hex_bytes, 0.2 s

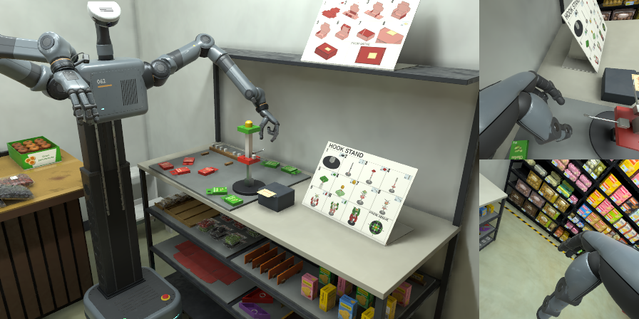R -463 286 1147, 0 100 0, 67 0 -74, 96, tips 17 -13 122, 29 106 123, 6 107 125, -18 107 121. L 127 578 1836, -26 91 -33, -96 -20 20, 22, tips 16 -20 124, 26 -73 125, 6 -43 74, -13 -40 67. Base. Camera 806, 0 35 94, 100 1 0

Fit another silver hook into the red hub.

8008008008008008000008008008008008008008008008008008008005FC8B875B9717C375FC57800800800800800800800800800800800800800800800
